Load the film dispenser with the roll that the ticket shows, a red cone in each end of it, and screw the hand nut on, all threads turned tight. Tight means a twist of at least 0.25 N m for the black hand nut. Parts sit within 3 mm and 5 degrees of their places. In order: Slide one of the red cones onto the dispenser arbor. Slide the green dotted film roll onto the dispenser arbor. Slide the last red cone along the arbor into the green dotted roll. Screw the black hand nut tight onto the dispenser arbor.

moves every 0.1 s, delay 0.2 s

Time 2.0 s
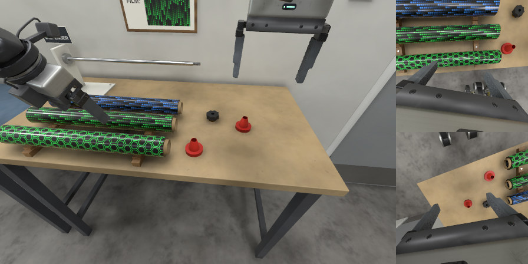C542 R532536332500600500402500520110e579493278 L433558332515590541591503460110e378502254 E512541

L503501511515512499500e492517490
L507500511515513499500e493518493
L511500510516514499500e494519494
L515498509518515500500e494520495
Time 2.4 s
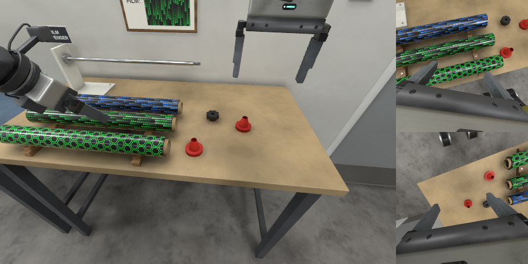C542 R532536332500600500402500520110e579493278 L434558338527577558582514444110e374509250 E512541

L520494509520517500500e494522498
L526489509523518501500e496523503
L533482509526520501500e497523507
L540473508530522502500e498523512
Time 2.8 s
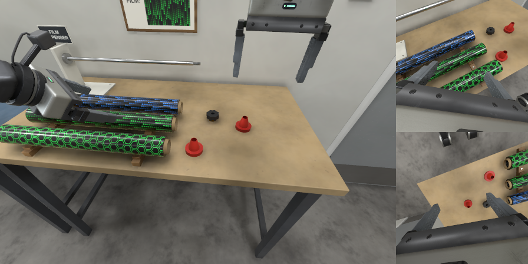C542 R532536332500600500402500520110e579493279 L443556342543557570565534432110e372519249 E512541

L546463506535523503500e501522520
L552455500539525504500e503520526
L556450491543526506500
Re500500500 L559447481547526506500e509513533
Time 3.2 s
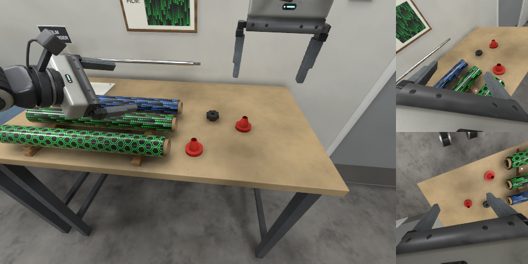C542 R533536332500600500402500520110e579493278 L460543345564527572542566438110e372529258 E512541

L560448468549526506500e512508537
Re500500500 L562451454554528508500e515500539
L556464445552528509500e517494536
L548476440550527508500e519489533
